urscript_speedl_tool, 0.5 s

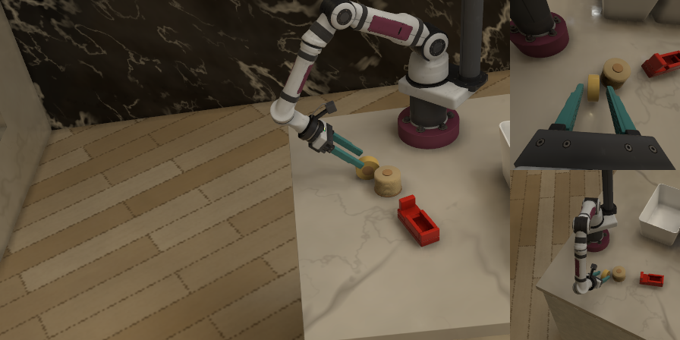R 102 1141 1483, 74 67 -4, -6 0 -100, 44. Camera 1212, -9 61 79, 99 15 0

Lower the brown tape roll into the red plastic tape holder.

speedl(in_tool([-0.009, 0.000, 0.049, 0.03, 0.00, -0.02]), a=5)
rq_move(115)
